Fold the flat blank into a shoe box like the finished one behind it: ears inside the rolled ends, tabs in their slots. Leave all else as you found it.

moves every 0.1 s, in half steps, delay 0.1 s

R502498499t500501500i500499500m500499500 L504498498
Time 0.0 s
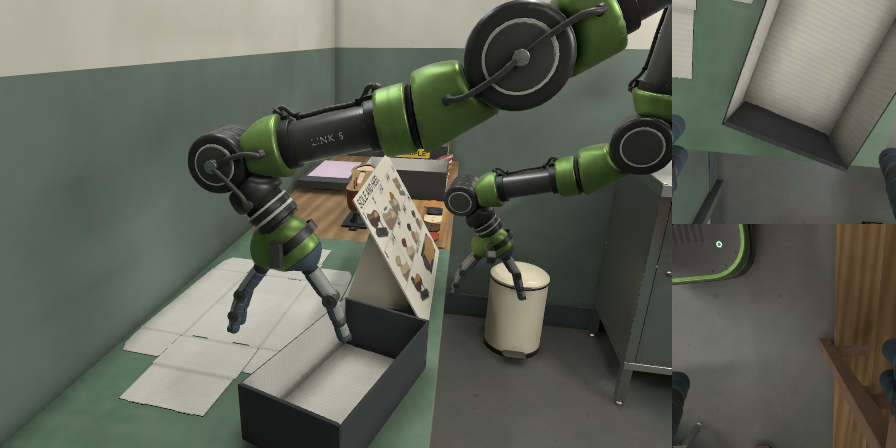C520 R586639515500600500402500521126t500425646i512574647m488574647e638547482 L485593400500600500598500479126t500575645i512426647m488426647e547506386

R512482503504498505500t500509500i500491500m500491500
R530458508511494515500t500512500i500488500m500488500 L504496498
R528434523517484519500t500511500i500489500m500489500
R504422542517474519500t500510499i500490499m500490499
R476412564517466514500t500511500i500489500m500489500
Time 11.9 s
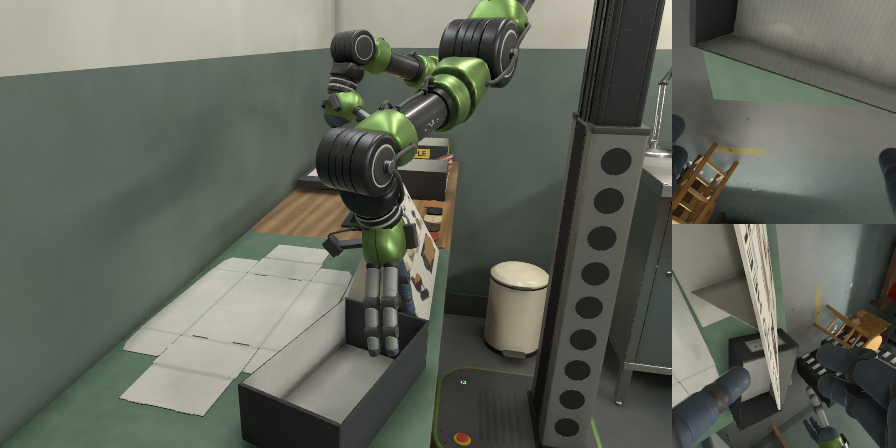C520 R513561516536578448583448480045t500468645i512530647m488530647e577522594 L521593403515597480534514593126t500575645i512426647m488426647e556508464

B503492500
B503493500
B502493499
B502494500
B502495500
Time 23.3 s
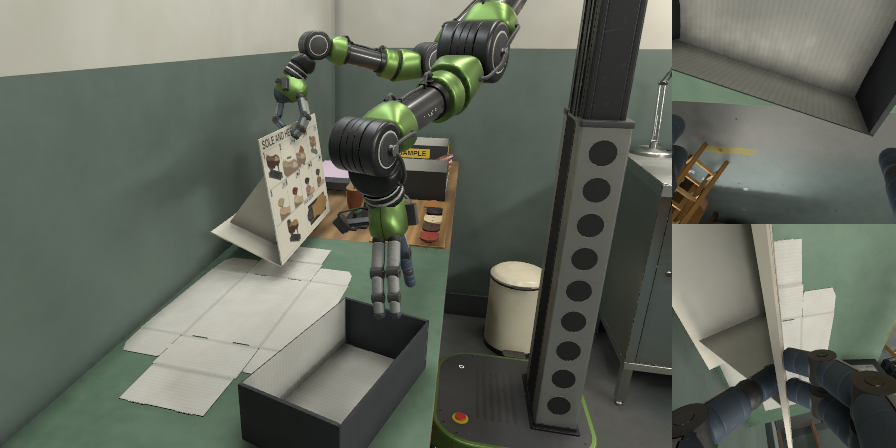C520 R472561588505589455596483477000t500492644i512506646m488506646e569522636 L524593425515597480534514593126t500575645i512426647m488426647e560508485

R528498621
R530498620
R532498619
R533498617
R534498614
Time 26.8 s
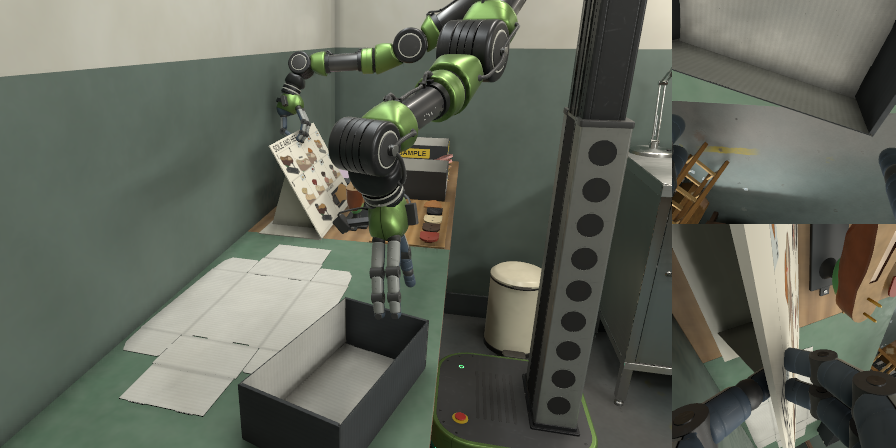C520 R469578655524584451590462479000t500492644i512507646m488505645e556509666 L524593425515597480534514593126t500575645i512426647m488426647e560508485

R504500500t500509496i500492497m500493497
Rt500501500i500499500m500499500
Rt500499500i500501500m500502500
Rt500498500i500503500m500503500
Rt500497500i500504500m500504500
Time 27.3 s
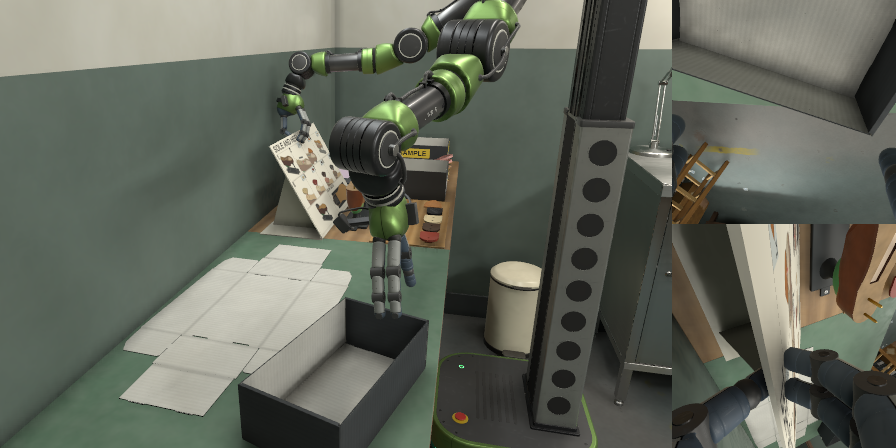C520 R469578655524584451590462479000t500490645i512508646m488507646e556509666 L524593425515597480534514593126t500575645i512426647m488426647e560508485

R503496503t500492500i500509500m500510500
R499486503501500508500t500483500i500517500m500518501
R495474504503500516500i500516501m500517501 L502496504
R494456505504500524500t500490500 L492494510498500501500
R497440503507500530500 L474492525497500503500
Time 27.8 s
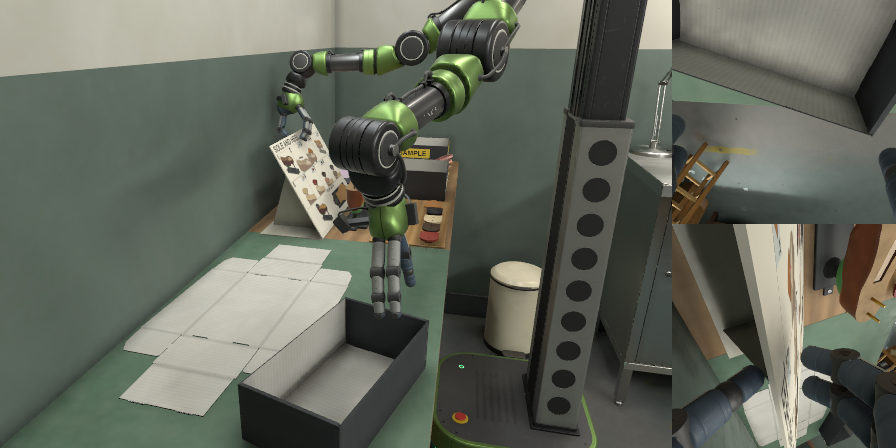C520 R468576656519586452592468478034t500474645i512525646m488524647e560514665 L524593425515597480534514593126t500575645i512426647m488426647e560508485

R507426501506500532500i500502500 L433488556494498507500
R526422495507500530500 L393486592492498510500
R560434486504500523500 L364482625489498514500
R592452476 L357484650491498515500
R625476465502502504500 L363486672495496518500
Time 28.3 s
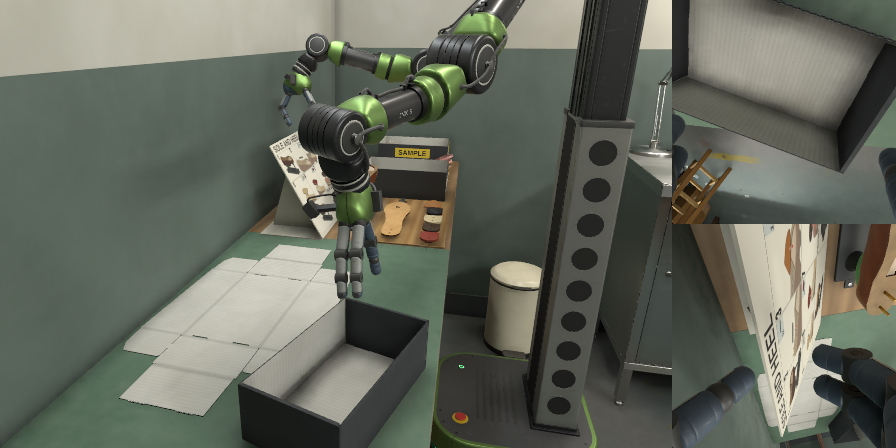C520 R472562654500590457597489477039t500471645i512528647m488527647e576529662 L504591441509596474532522592126t500575645i512426647m488426647e555517500

R642496455503502501500 L370488688497496519500
R631530450508506499500 L385488706500496520500
R607562450516510497500 L398488722504498518500
R589584453523512498500 L419490734507498516500
R587592459527512501500 L435492745511498515500
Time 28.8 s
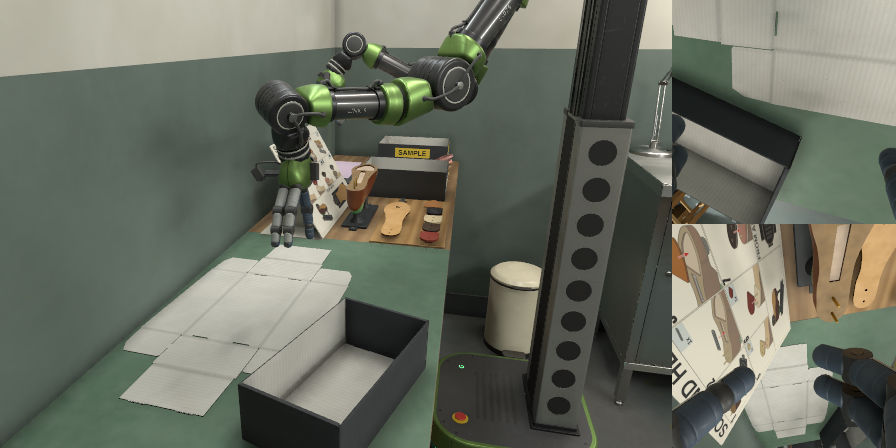C520 R498566645497593463596492472039t500471645i512528647m488528647e600542655 L478588483498596473526526593126t500575645i512426647m488426647e552527522

R594586464529510507500 L459494749515500513500
R601576472531508510500 L481492750518500511500
R605562479533506514500 L508492746521502508500
R606550487533502516500 L527492740522502505500
R602536493532498518500 L548494728523504503500
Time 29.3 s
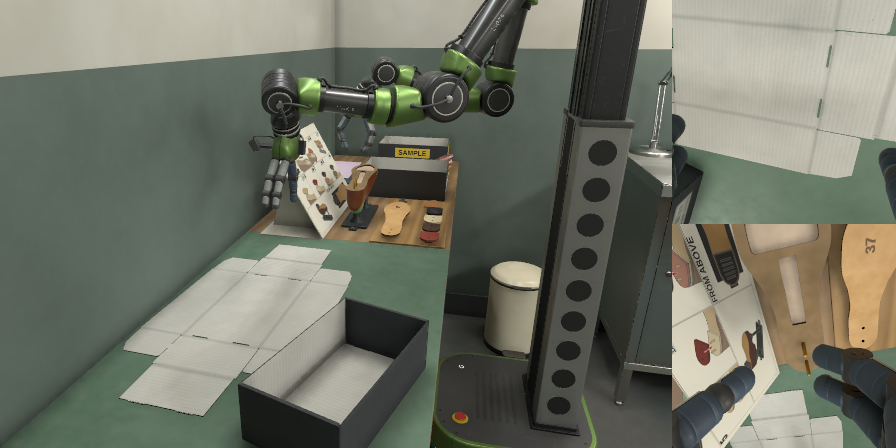C520 R517583639489598485593505465039t500471645i512528647m488528647e627547653 L471587536490598484524518595126t500575645i512426647m488426647e559535541

R597524500531496519500 L561496716524504500500
R588512504527492521500 L574500697523504496500
R575504506524490520500 L576502672522504495500
R550500504 L558504614
R525498502508496507500 L533502558510502498500
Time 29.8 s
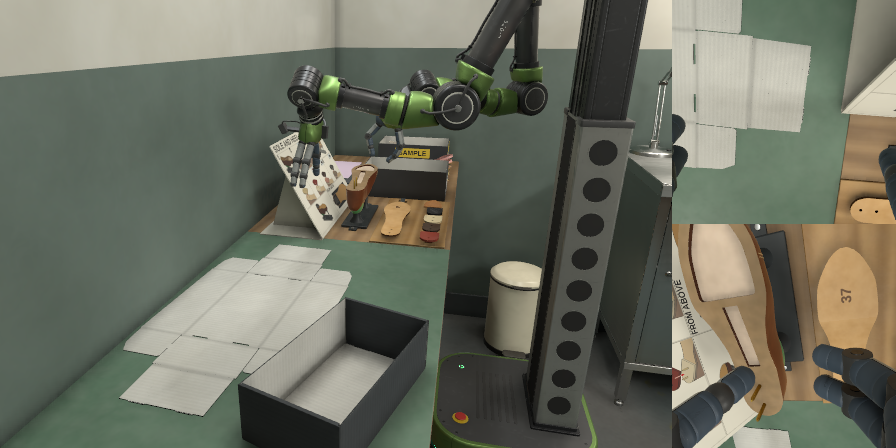C520 R536587639475597506593525472039t500471645i512528647m488528647e649546660 L484587580491600499527503596126t500575645i512426647m488426647e570540552

hold
hold
hold
hold
hold
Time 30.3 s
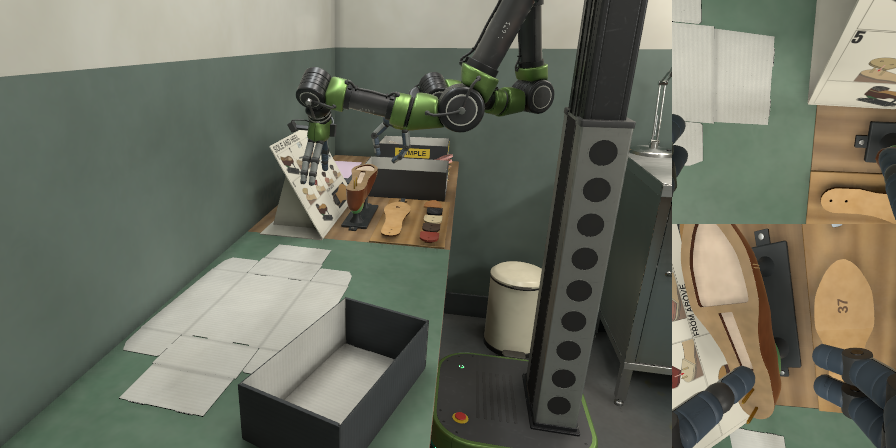C520 R537587639473596507592528474039t500471645i512528647m488528647e650546661 L486587584492600502527500596126t500575645i512426647m488426647e571541552

L504496500
L504496500
hold
hold
hold
Rt500497501i500502500m500503500
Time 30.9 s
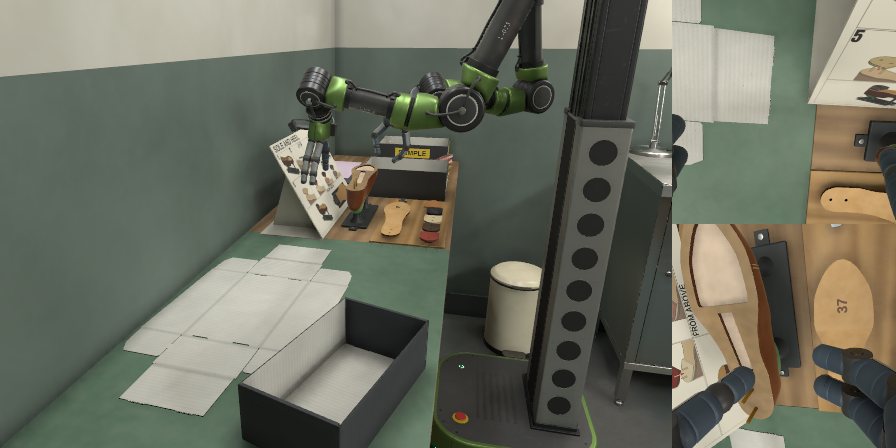C520 R538587640473596507592528474039t500471645i512528647m488528647e650546661 L487587584492600502527500596126t500575645i512426647m488426647e571541552

Rt500486504i500513503m500514503
Rt500471504i500530503m500530503
Rt500463501i500535501m500535501
Rt500467497i500533497m500532497
Rt500480496m500520496
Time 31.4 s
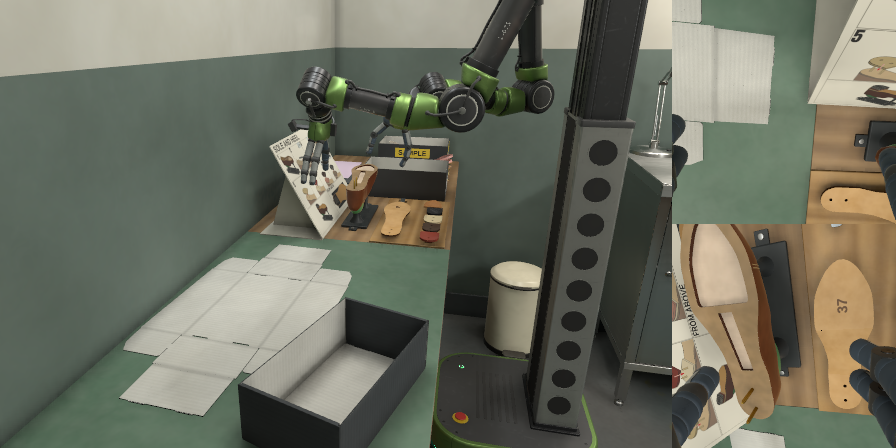C520 R538587640473596507592528474113t500434649i512563649m488564649e650546661 L487587584492600502527500596126t500575645i512426647m488426647e571541552

Rt500491497
hold
hold
B500502500
B500509500
B500520500
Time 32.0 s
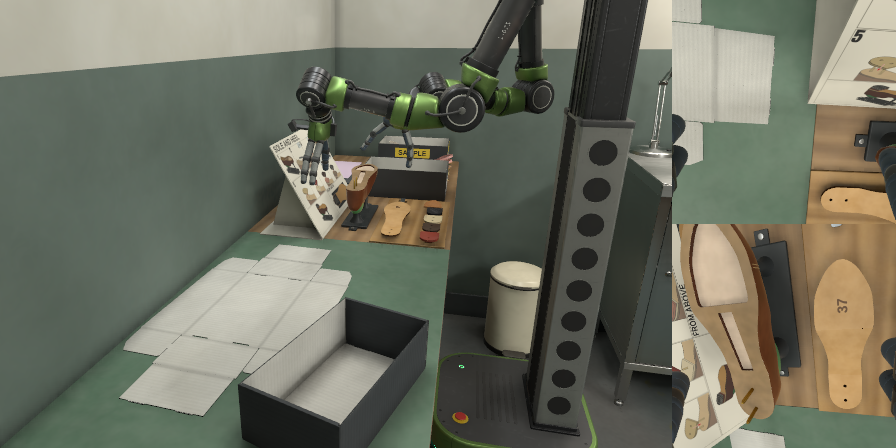C520 R538587639473596507592528474126t500425646i512573647m488573647e650546660 L487587584492600502527500596126t500575645i512426647m488426647e571541552

R502498495 B500532500
B500542500
B500550500
L501500493 B500556500
B500560500
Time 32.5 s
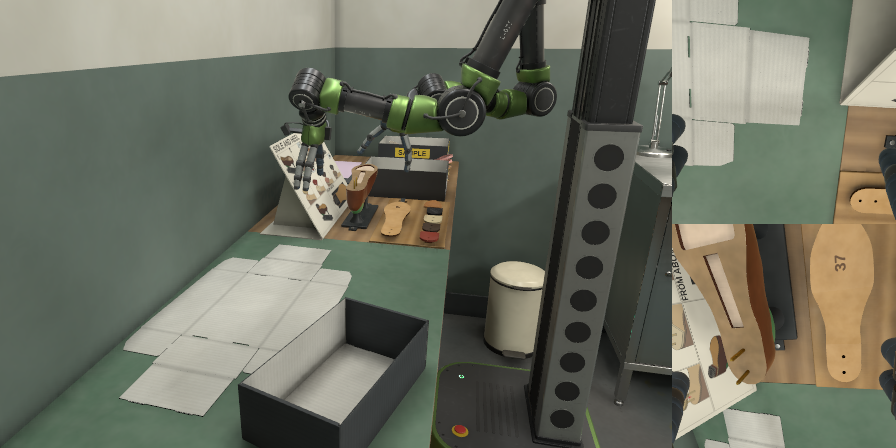C520 R533587619473596507592528474126t500425646i512573647m488573647e644546637 L482587564492600502527500596126t500575645i512426647m488426647e566541529

B501563500
B501564501
B500562501
B500559500
B500554500
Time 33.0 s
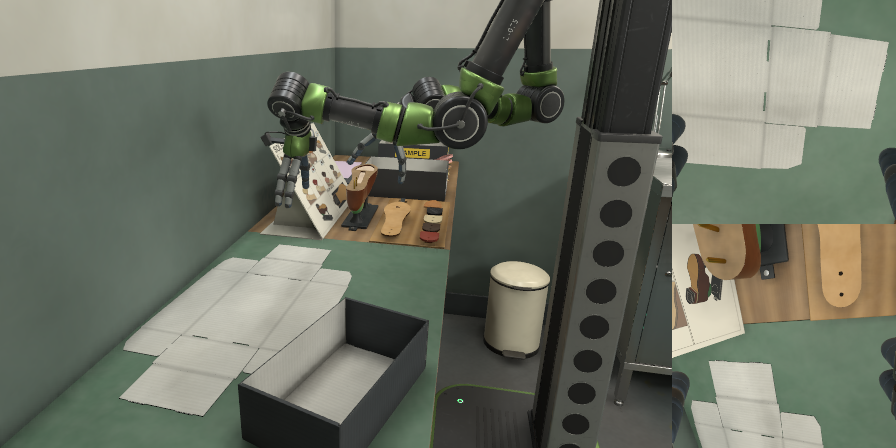C520 R526587590473596507592528474126t500425646i512573647m488573647e638546612 L475587535492600502527500596126t500575645i512426647m488426647e560541503

B500547500
B500538500
B500529500
B500519500
B500508500
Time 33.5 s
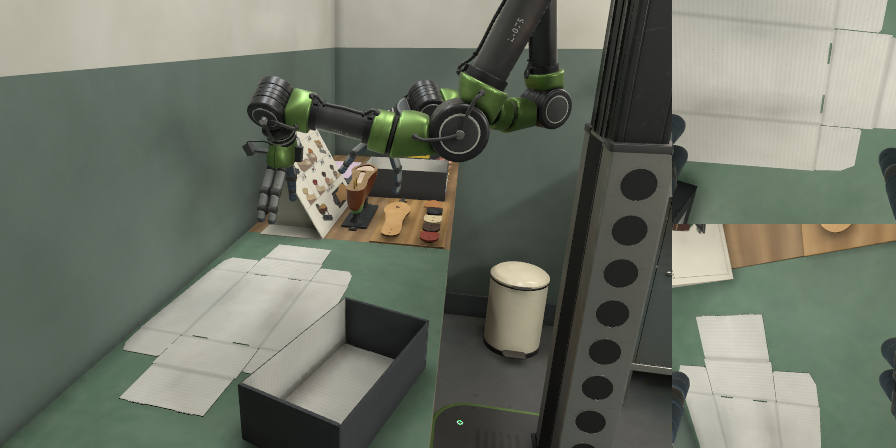C520 R520587566473596507592528474126t500425646i512573647m488573647e633545587 L470587511492600503527500596126t500575645i512426647m488426647e554541479

B501507500
B502514500
B503527500
B505538500
B506548501
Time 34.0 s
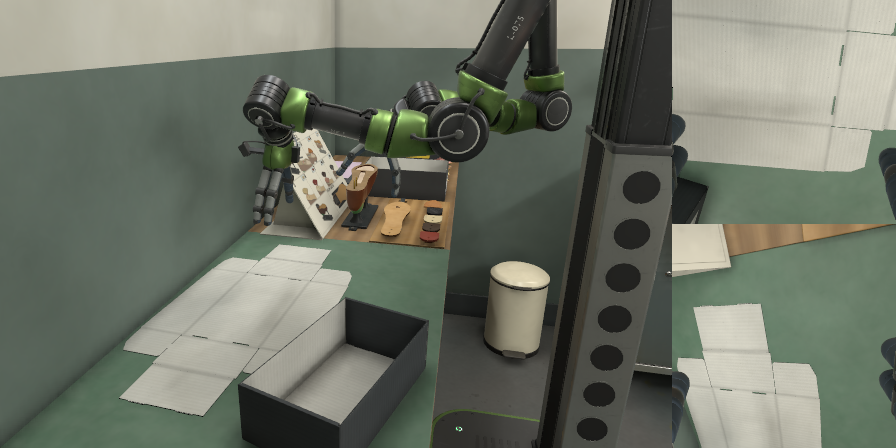C520 R518587561473596506592528474126t500425646i512573647m488573647e629546578 L467586505492600501527501596126t500575645i512426647m488426647e551541469

B507555501
B507560500
B508562500
B508561500
B508559500
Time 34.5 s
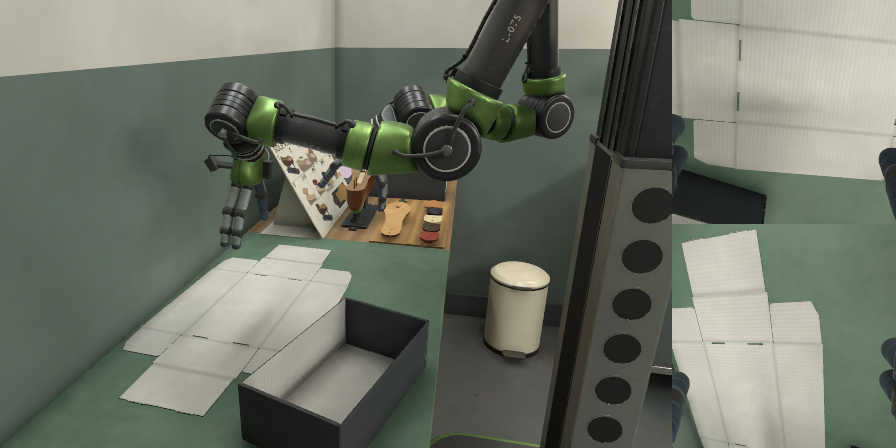C520 R508587533473596507593528474126t500425646i512573647m488573647e620546554 L457587477492600502527500596126t500575645i512426647m488426647e542541445

B507555500
B506549501
B505541501
B504532500
B503521500
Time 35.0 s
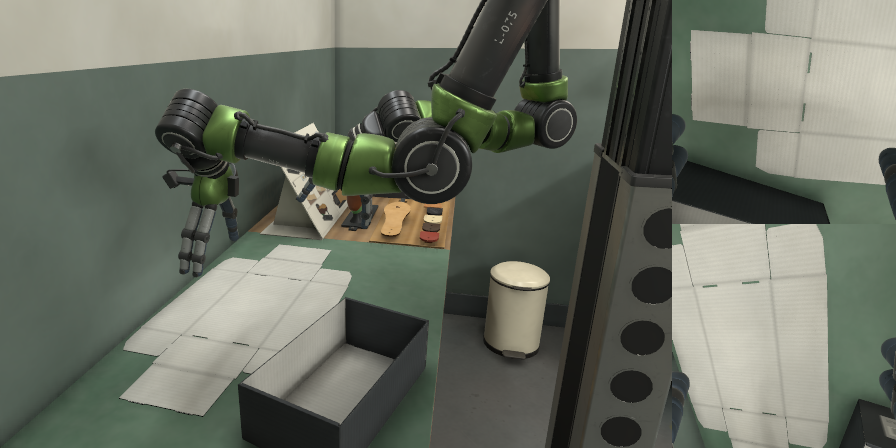C520 R497587504473596507593528474126t500425646i512573647m488573647e610545525 L447587449492600503527500596126t500575645i512426647m488426647e531541416

B501509500
hold
hold
hold
hold
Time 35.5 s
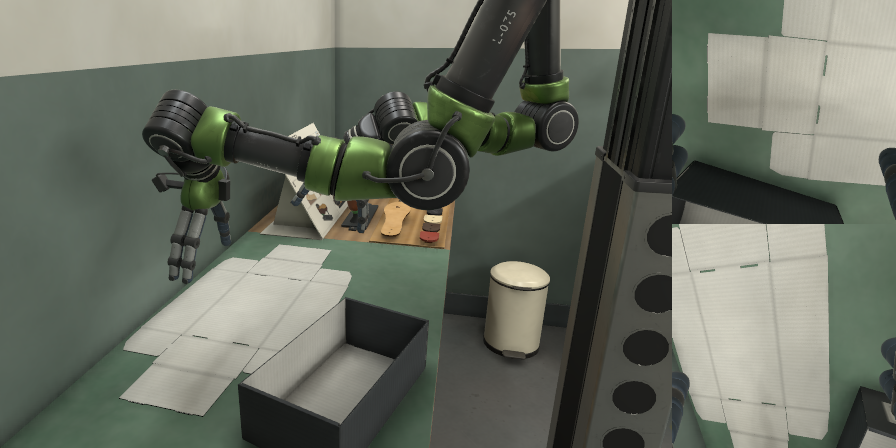C520 R497587502473596507592528474126t500425646i512573647m488573647e609545523 L446587446492600502527500596126t500575645i512426647m488426647e531541414

hold
hold
hold
hold
hold
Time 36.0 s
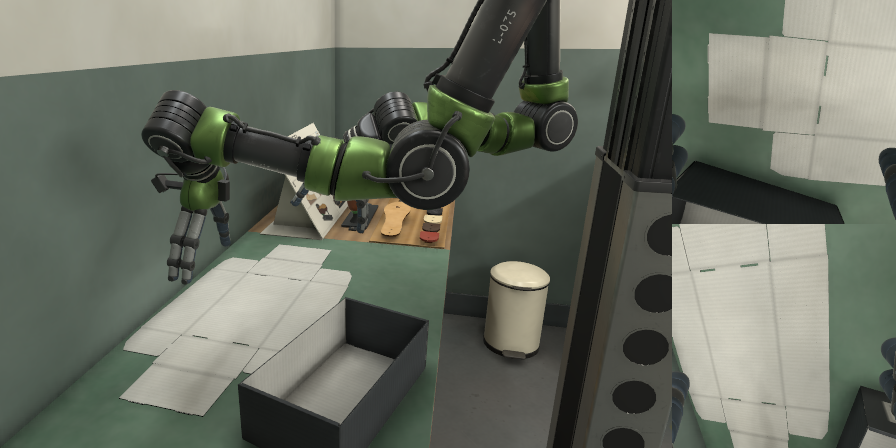C520 R496587501473596507593528474126t500425646i512573647m488573647e609546523 L446587446492600502527500596126t500575645i512426647m488426647e531541414

hold
hold
hold
R502502499 L502502499
R502510499e499510498 L502508499e498510501
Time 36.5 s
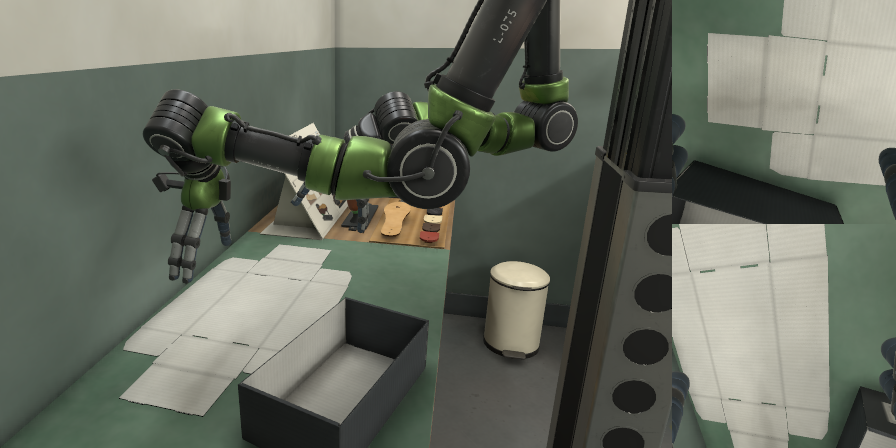C520 R497587502473596507593528474126t500425646i512573647m488573647e609546523 L446587446492600502527500596126t500575645i512426647m488426647e531541414

R503522501e497524499 L502522499e498524501
R503538501e497540499 L503538501e498540501
R502550499e499550498 L503550501e498548501
R502562499e500552500 L502562499e500552500
R502560499e500552500 L502560499e500552500
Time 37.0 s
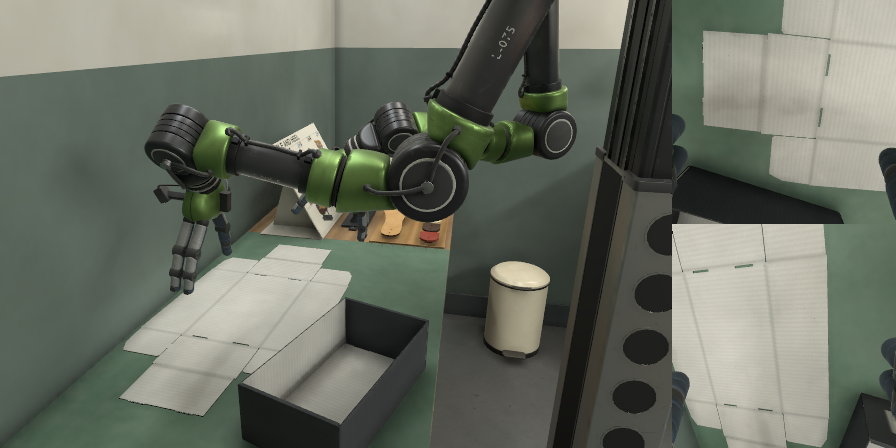C520 R497594502473596507593528474126t500425646i512573647m488573647e609553523 L446594446492600502527500596126t500575645i512426647m488426647e531549414

R502556499e500552500 L502556499e500552500
R502552499e499552498 L502550499e498552501
R502550499e497552499 L503550501e498552501
R502550499e499552498 L502550499e498552501
R503550501e499552498 L502550499e498552501
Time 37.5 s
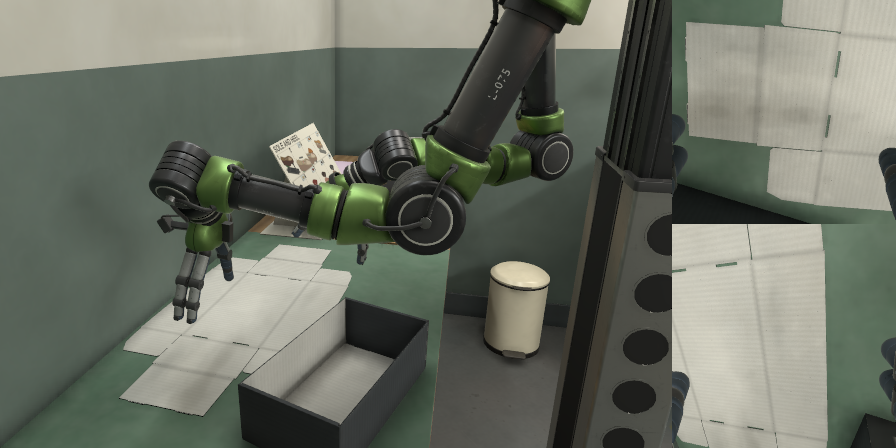C520 R497606502473596507593528474126t500425646i512573647m488573647e609562523 L446605446492600502527500596126t500575645i512426647m488426647e531558414

R503550501e500552500 L502550499e498552501
R503550501e499552498 L502548499e498552501
R502550499e497552499 L503550501e498552501
R502552499e497552499 L503550501e498552501
R502550499e497552499 L503550501e498552501
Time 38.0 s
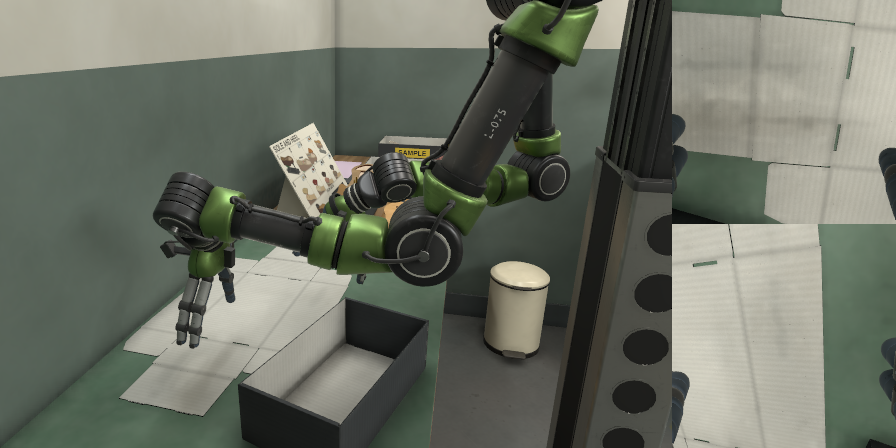C520 R497617502473596507593528474126t500425646i512573647m488573647e609573523 L446617446492600502527500596126t500575645i512426647m488426647e531569414

R502548499e499552498 L502548499e498552501
R502542499e497552499 L502542499e498552501
R502532499e497546499 L502530499e496544502
hold
hold
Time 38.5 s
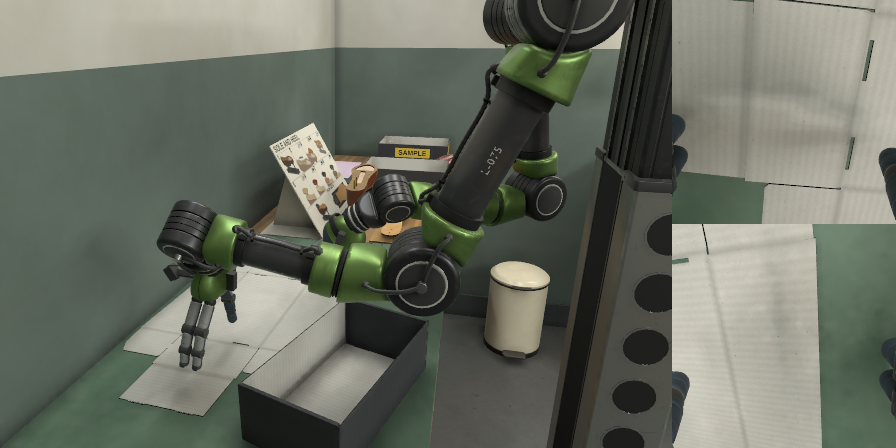C520 R497627502473596507593528474126t500425646i512573647m488573647e609586523 L446627446492600502527500596126t500575645i512426647m488426647e531581414

hold
hold
hold
R503500501t500508500i500492500m500491500 L505504540
Rt500512500i500489500m500488500 L508508580499500498500
R505500502t500511500i500489500m500489500 L509510608
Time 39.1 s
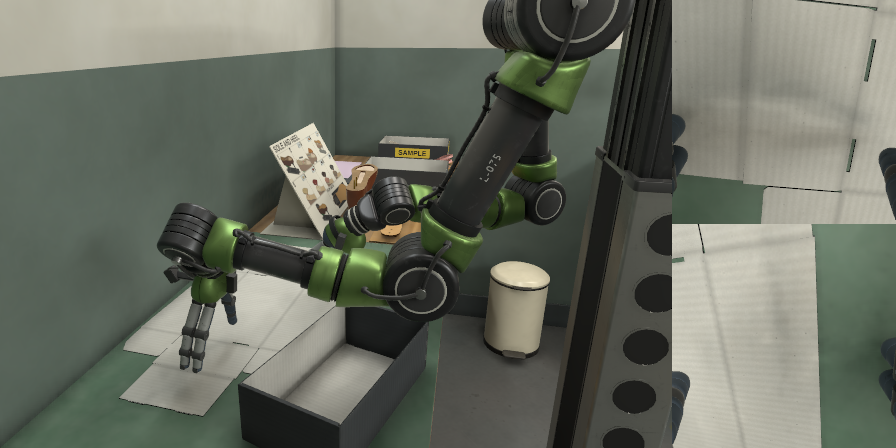C520 R497627501473596507593528474126t500427646i512571647m488571647e609586523 L446627447492600502527500596126t500575645i512426647m488426647e531581415

R505502502t500510499i500490499m500489499 L511510611498500496500
R505502502t500510500i500490500m500489500 L509510603
R504502500t500511500i500490500m500488500 L510510594
R504504500t500511500i500489500m500488499 L508512582502500499500
Rt500511499i500489498m500488495 L507512574
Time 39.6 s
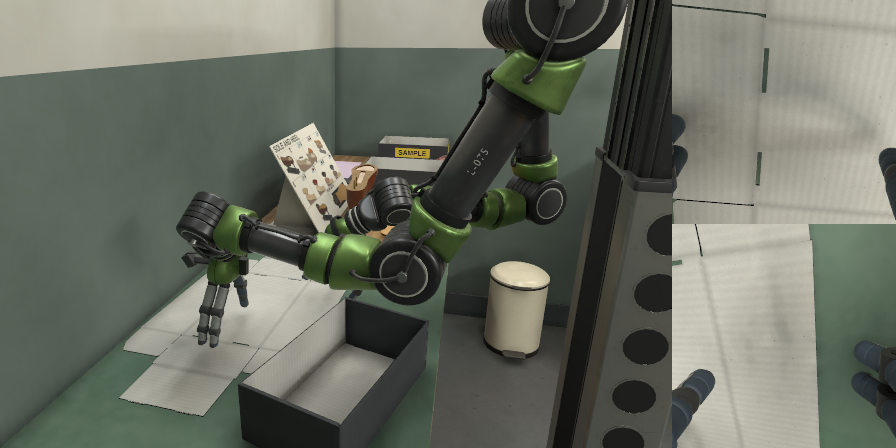C520 R497628502473596507593528474088t500447646i512552647m488550647e609586523 L448630472494600501527501596126t500575645i512426647m488426647e527578424

R503504501t500511494i500489494m500488490 L508514560
R502504499t500512489i500488488m500487486 L505512550500500500500
R502506499t500512485i500488486m500489489 L506514537
R502506499t500511489i500489490m500497494 L506516528
R502508499t500504494i500497495m500497498 L506518519
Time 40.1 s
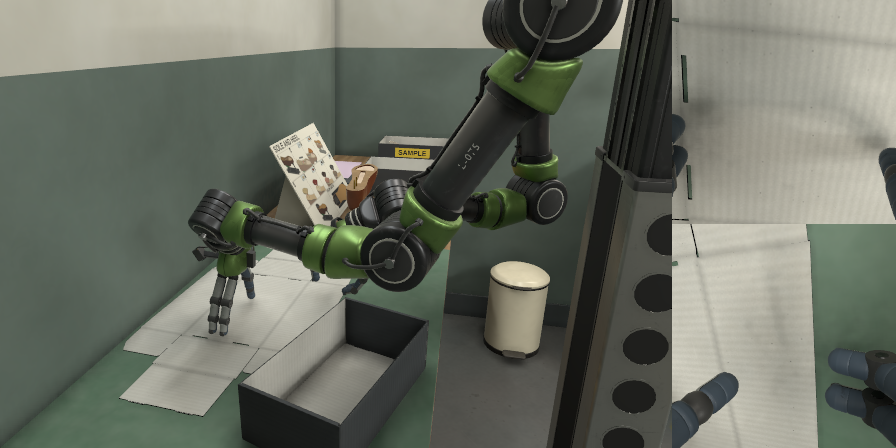C520 R498629502473596507593528474049t500466633i512532634m488530632e610586523 L449633483495600501527501596126t500575645i512426647m488426647e525577428

R502510499t500503498i500498498m500498499 L506520513
R502514499502502499500t500500499i500498499m500497499 L504520509
R502518499t500503499i500495499m500496499 L505518506
R502520499t500502500i500499500m500499500 L503514503
R502520499t500505498i500498499m500497499
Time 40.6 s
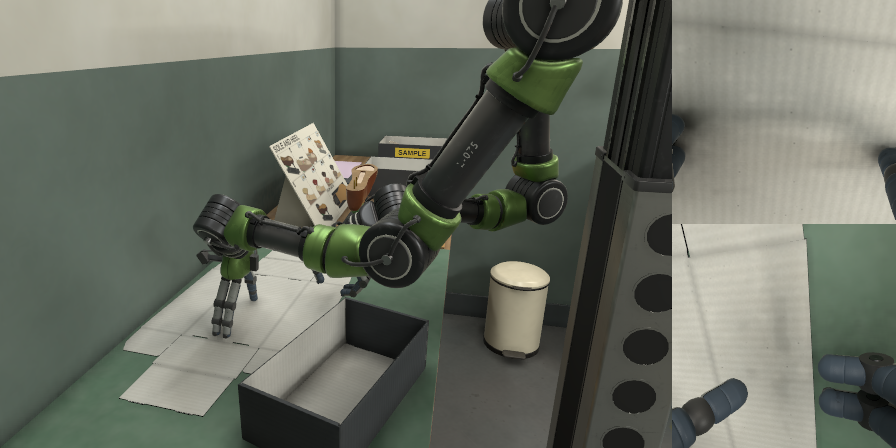C520 R498632502474596508592528473040t500470629i512527630m488527630e609586523 L450636486494600502527500596126t500574646i512425646m488424646e525576429

R500514500t500501500i500501500m500501500 L503514501m500503502
Li500502501m500504502
Rt500498501
Lt500502499i500503501m500505502
Lm500506502
hold
Li500503501m500507502
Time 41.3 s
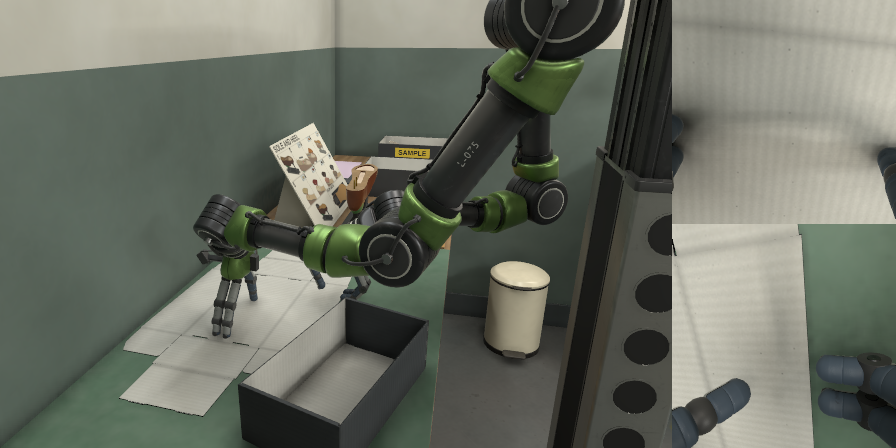C520 R498634502474596508592528473039t500471629i512527630m488528630e609586523 L449636486494600502527500596126t500574645i512425646m488423645e524576429

R498500501
R498502501 Lt500502500i500504502m500508503
hold
Lm500508504
R498500501 Lm500508503
Lt500501499m500509503
Lm500509503
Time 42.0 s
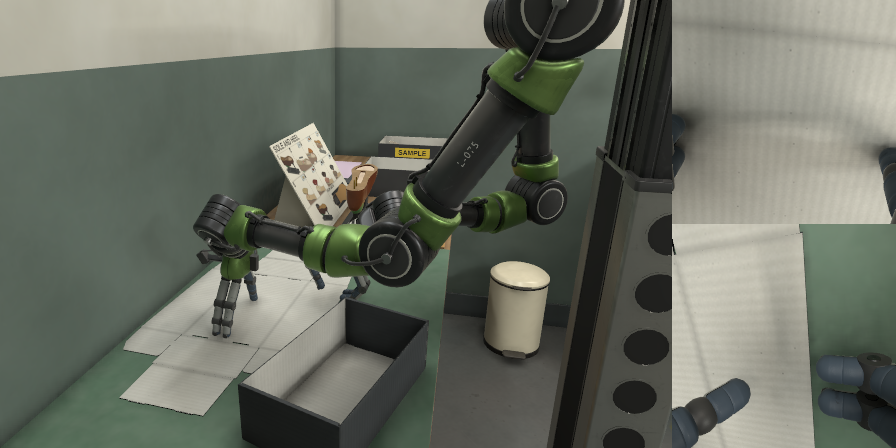C520 R497634502474596508592528473039t500471629i512527630m488528630e609586523 L449636486494600501527500596126t500575646i512426647m488424646e524576429

R500508500
R501522502 Lm500509504
R499530503 Lm500510504
R497524503 L504516500
R489514505
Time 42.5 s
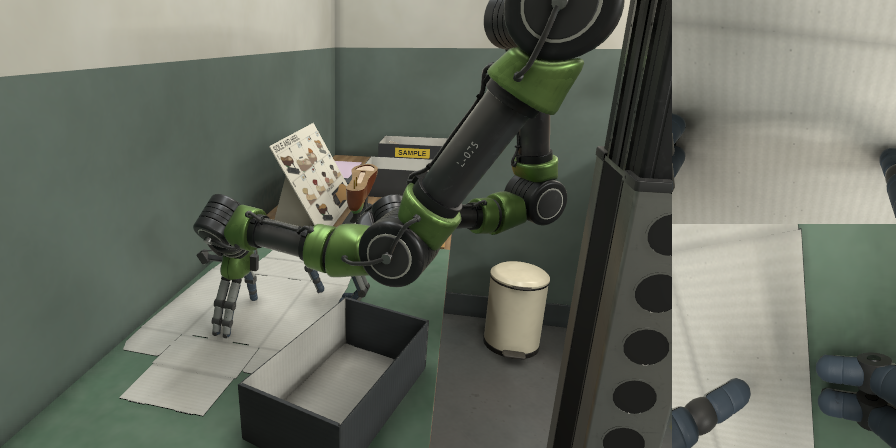C520 R497638502474596508592528473039t500471629i512527630m488528630e609586523 L449636486494600501527501596126t500576645i512426647m488425646e524576430

R479506507 Lm500511504
R475504507i500501501 Li500503501
R478504505m500501501
R486502504 Lt500500501m500511504
R490500502m500498501
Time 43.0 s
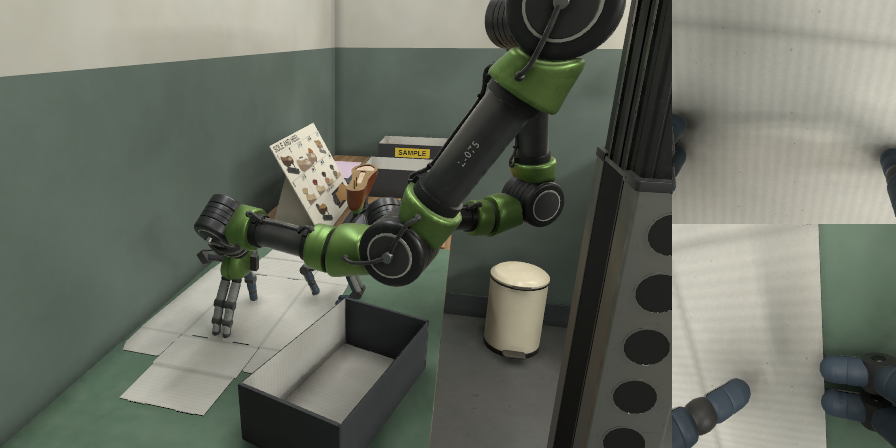C520 R494638503474596508593527473042t500471629i512531630m488531630e606586522 L449636486494600501527501596126t500576645i512426647m488425646e524576430

R490492502i500497501m500496501 Lt500499500
R492484501i500496501m500495501 Li500502500m500511504
R490476502i500494500
R492468501m500493499 Lm500512504
R487462501i500493499m500493499 L508516499501502497500
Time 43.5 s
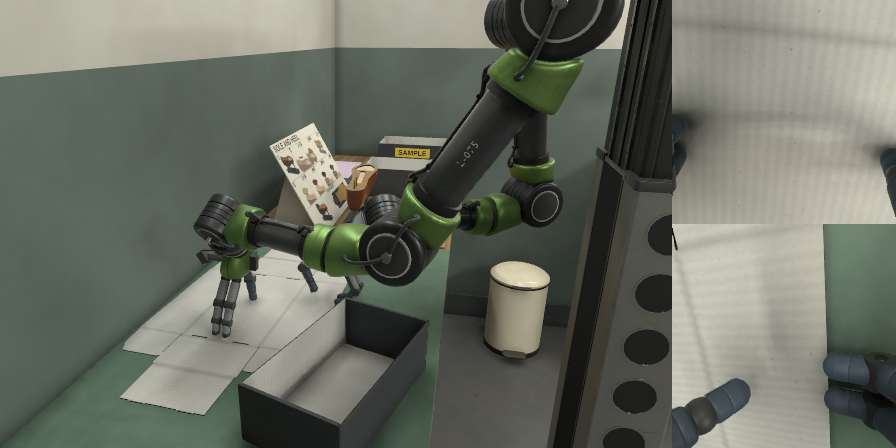C520 R493636504474596508593527474043t500471629i512531632m488532632e606587521 L449636486494600501526501596126t500576645i512427647m488425646e524576430

R486456502i500493498m500492498 Lt500498501
R477452504i500493498m500492498 Li500501501
R472448506m500491497 Li500500501m500512504
R468450508i500500499m500500499
R465452509i500503500m500503500
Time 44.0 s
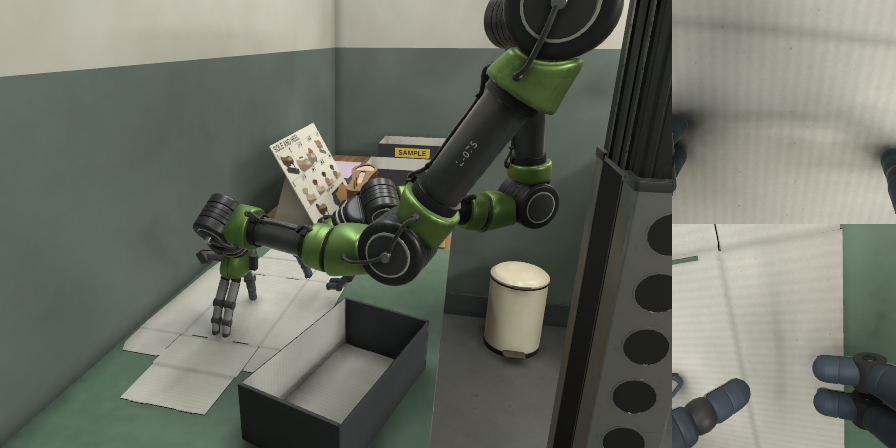C520 R490628504474596508592527474036t500471629i512525631m488524630e603587520 L449636486494600501526501596126t500576645i512427647m488425646e524576430

R473462508
R490478502 Lt500497502i500500499m500513504
R522500495m500502500
R557522485 Li500499499
R572552480
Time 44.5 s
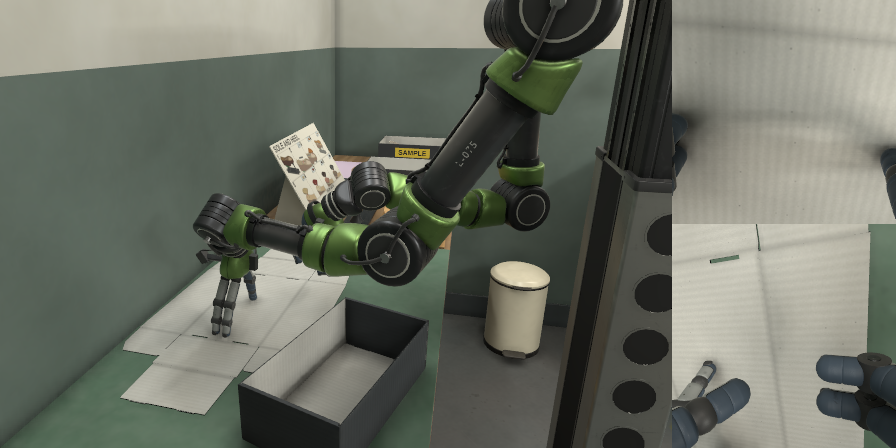C520 R486621505474596508592528473039t500471629i512527630m488527630e599588519 L449636486494600501527501596126t500576645i512427647m488426646e524576430

R564580482 Lt500496501
R537586490 Li500499500
R506572499
R475542507 Li500499500
R451516513 Lm500514505
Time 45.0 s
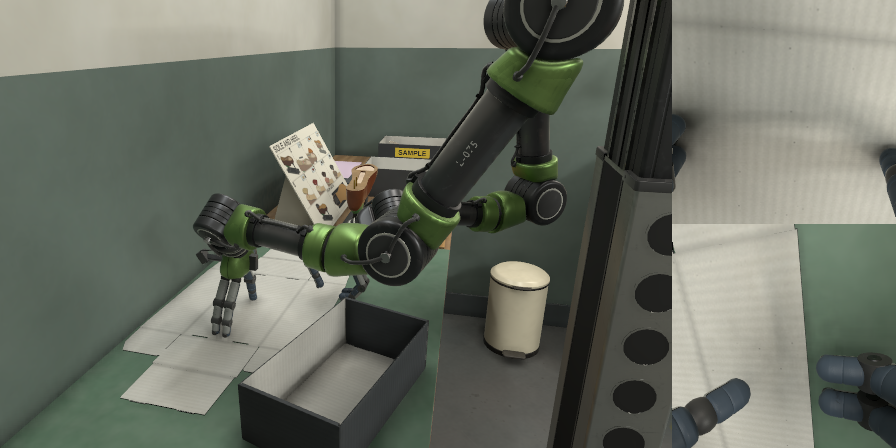C520 R496636503474596508592528473040t500471629i512528630m488528630e608586522 L449636487494600501527501596126t500576645i512426646m488425646e524576430

R443486515 Lt500496502
R449458514
R453438512 Lm500515505
R449430514
R438436517
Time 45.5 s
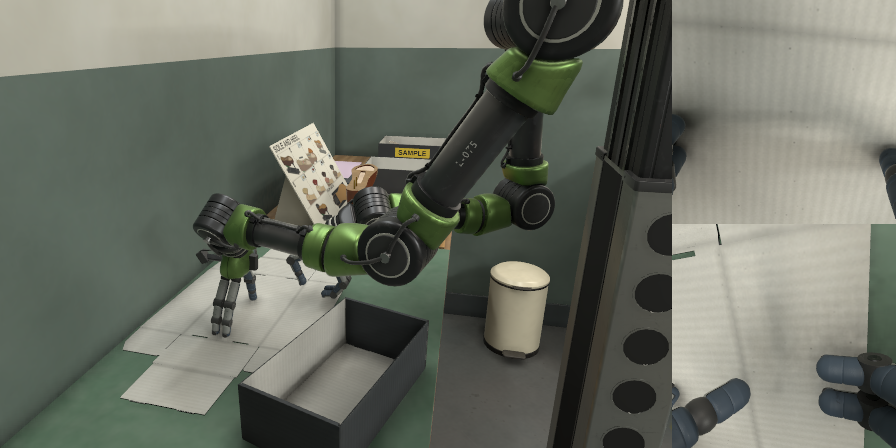C520 R486632505474596508592527473040t500471629i512528630m488528630e600587519 L449636487494600501527501596126t500575645i512426646m488425646e524576430

R425446523
R417462525
R413478526 Lm500516505
R422492522
R438502517
